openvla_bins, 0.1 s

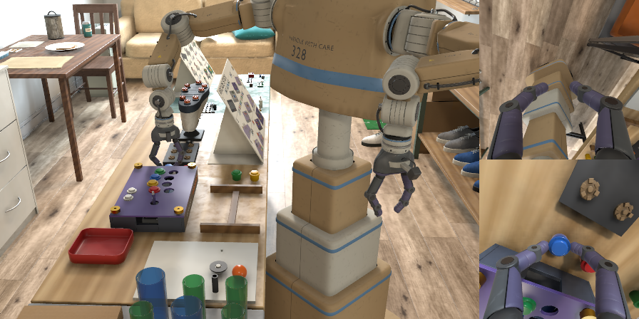R -235 22 1656, 2 90 43, 92 -19 35, 30, tips 0 -23 146, 0 23 146. L 334 110 1129, 2 91 42, -95 14 -27, 32, tips 0 24 146, 0 -24 147. Base. Camera 749, -2 -90 -43

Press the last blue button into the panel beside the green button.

128 128 128 128 128 128 28 128 128 128 128 128 128 128 128 128 128 128 128 65 128 128 128 128 128 128 128 128 128
